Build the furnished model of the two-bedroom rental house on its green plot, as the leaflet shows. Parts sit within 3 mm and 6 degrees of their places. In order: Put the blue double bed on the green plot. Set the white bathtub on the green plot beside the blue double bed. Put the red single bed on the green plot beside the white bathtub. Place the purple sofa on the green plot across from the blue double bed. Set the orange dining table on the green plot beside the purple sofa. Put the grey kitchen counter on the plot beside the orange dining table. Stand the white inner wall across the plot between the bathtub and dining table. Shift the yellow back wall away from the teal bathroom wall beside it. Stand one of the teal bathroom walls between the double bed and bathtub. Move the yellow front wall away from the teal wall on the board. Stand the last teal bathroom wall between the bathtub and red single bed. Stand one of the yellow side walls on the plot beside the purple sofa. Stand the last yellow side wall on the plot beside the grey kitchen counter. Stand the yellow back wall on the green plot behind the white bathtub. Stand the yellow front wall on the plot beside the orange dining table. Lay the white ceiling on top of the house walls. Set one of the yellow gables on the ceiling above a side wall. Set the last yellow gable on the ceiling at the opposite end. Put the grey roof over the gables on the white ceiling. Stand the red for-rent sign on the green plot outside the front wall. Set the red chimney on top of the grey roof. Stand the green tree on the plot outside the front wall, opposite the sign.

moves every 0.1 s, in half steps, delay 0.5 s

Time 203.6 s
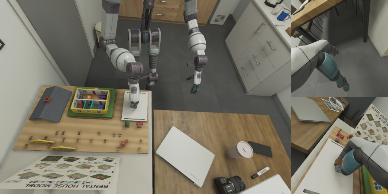C559 R502716366500600499493499400010t521536653i523580655m508554593e442691485 L630761445488599512477485596119t522514652i530370654m506370654e617665570

R471410500502482500500t502515496m500500496e454486459
R443412500500468500500e412472462
R422428499502454498500m500500496
R408450500502444498500
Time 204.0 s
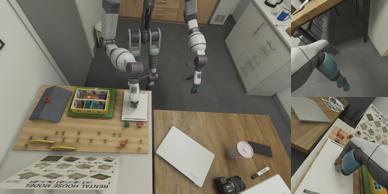C559 R502715366500600499493499400008t521538653i523579655m509554588e442691485 L630761445488598512477485596119t522514652i530370654m506370654e617665570

R404468499500440498500
R403488501500440498500m500501498
R403496501502442498500
R404498499502442498500e381406502
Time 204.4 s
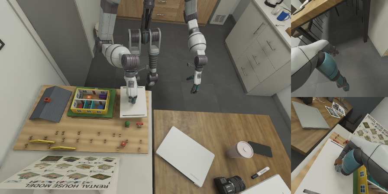C559 R493696366500600499510499400008t521538653i523579655m509554583e425685477 L630761445488598513477485596119t522514652i530370654m506370654e617665570

R402498499500442498500e398406498
R402500499500440498500e411408493
R402500499502440498500e427416486
R402498497500442498500e443426479
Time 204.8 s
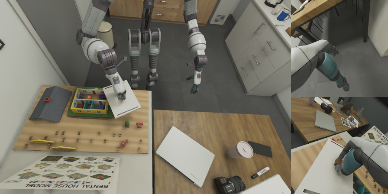C559 R474691366500600499550499414008t521538653i523579655m509555579e394668476 L629761445488598512477485596119t522514652i530370654m506370654e617665570

R404500499500442498500e458440476
R410506498502446500500e471456473
R419508496502452500500
R443520500502466500500
